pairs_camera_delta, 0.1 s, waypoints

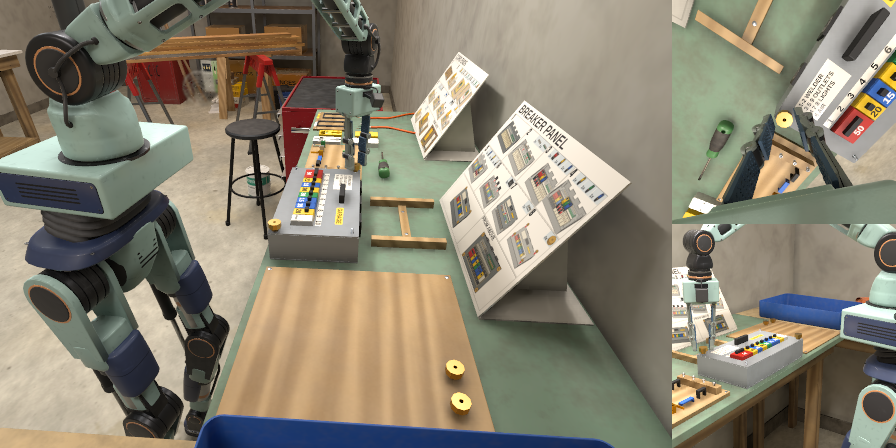R 52 -166 1014, 0 86 52, -72 35 -59, 34. Base. Camera 486, 1 -85 -53

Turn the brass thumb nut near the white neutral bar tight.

position x=-1 y=+1 z=+1 rotation rx=+0.1 ry=-25.5 rz=-15.6 | base forward=+1 left=+0 turn_left=+0.0
